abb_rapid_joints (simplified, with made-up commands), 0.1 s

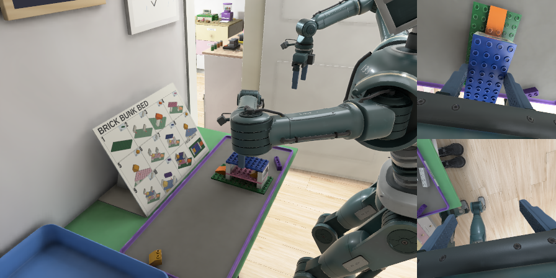R joints -29 129 30 119 118 -70 44, 379 -277 230, 0 0 -100, 0 -100 0, 110. L joints 87 44 -98 113 -96 81 72, 409 159 92, 1 -1 -100, 4 -100 1, 62. Torso joints 386. Base. Camera 54 998 675, 44 -75 -49, -86 -51 -1
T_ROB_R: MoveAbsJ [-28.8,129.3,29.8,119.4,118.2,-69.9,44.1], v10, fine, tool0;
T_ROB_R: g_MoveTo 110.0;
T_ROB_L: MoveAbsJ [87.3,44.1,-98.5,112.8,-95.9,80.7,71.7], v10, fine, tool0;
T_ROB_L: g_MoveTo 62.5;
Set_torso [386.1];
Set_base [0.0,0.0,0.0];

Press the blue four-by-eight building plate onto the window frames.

T_ROB_R: MoveAbsJ [-29.2,129.7,30.0,118.9,118.5,-69.9,43.9], v20, fine, tool0;
T_ROB_L: MoveAbsJ [85.7,43.9,-99.4,112.1,-97.7,79.1,71.6], v80, fine, tool0;
T_ROB_L: g_MoveTo 52.5;
Set_torso [385.2];
